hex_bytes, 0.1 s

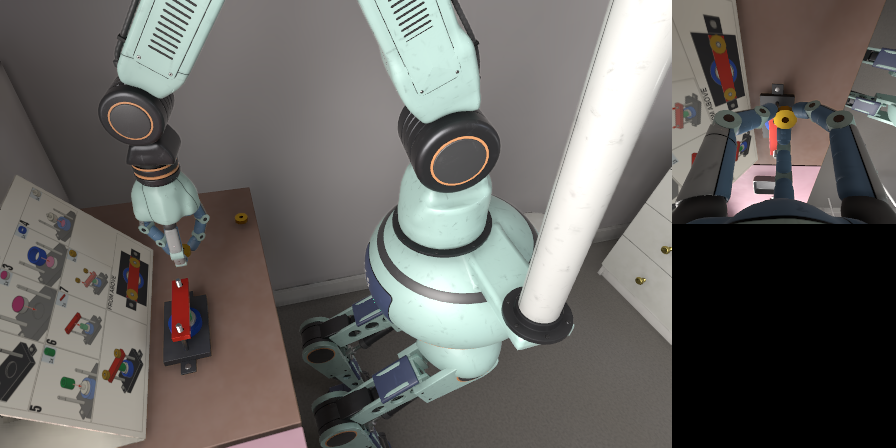R -229 495 470, 0 100 0, 98 0 -19, 21, tips 0 -17 147, 16 10 147, -17 9 146. Base. Camera 610, 4 67 74, 100 -5 0

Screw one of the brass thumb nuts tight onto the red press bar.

78F7FE7EE7FE80C76DF4A800800800800800800800800800800800800
